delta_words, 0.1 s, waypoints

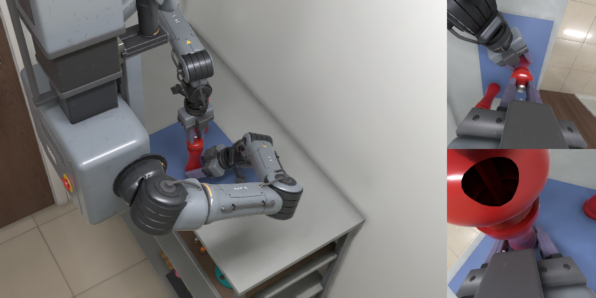R -6 1536 1149, -73 64 23, 29 0 96, 58. L -6 1382 1149, 0 100 0, -85 0 -52, 25. Base. Camera 1566, 4 78 62, 100 -6 0

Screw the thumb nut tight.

R right 0 tipaway 0 close 16 L down 1 ccw 29 close 16 B500500500
